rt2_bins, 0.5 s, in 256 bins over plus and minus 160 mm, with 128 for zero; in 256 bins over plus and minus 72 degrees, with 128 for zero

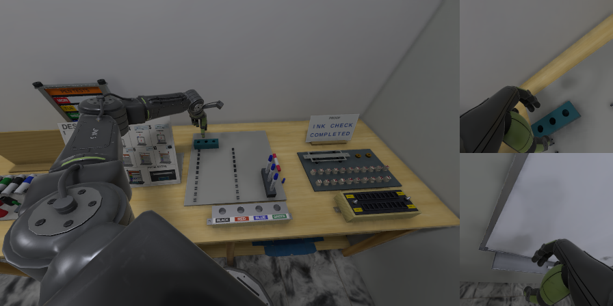R 458 -656 415, -1 -1 -100, 23 -97 1, 46, tips 15 16 124, 24 77 126, 7 77 126, -10 40 66, -22 39 60. L 538 511 112, -15 -11 -98, -77 -62 18, 54, tips 15 -13 124, 23 -81 125, 6 -81 125, -10 -40 66, -21 -39 59. Base. Head 34 48. Camera 89 44 653, 55 38 -74, 56 -83 0

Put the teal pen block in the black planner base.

0 128 128 128 128 128 128 133 128 128 128 128 128 128 128 128 128 128 128 128 128 128 128 129 126 117 127 128 127 111 128 128 128 128 128 128 128 128 128 128 128 128 128 128 128 128 128 128 128 128
